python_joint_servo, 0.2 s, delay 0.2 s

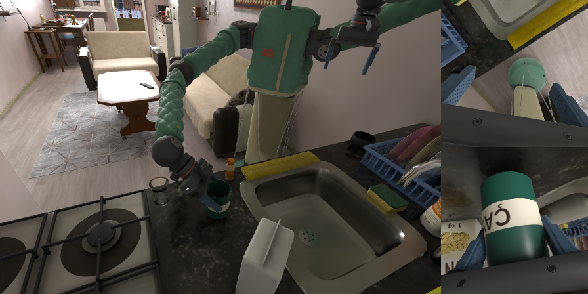R joints 78 13 -84 45 -53 70 -80, 1018 58 999, -13 74 -66, -98 -18 0, 72. L joints -20 126 34 128 122 -77 51, 564 308 1316, 0 0 -100, 0 -100 0, 110. Torso joints 768. Camera 1418 204 1486, -76 -30 -58, -40 92 5
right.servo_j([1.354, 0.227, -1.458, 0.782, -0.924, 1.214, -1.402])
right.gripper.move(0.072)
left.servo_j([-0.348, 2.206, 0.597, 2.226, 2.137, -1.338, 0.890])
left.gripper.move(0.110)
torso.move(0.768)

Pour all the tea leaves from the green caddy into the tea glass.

right.servo_j([1.510, 0.246, -1.586, 0.833, -1.003, 1.294, -1.296])
right.gripper.move(0.062)
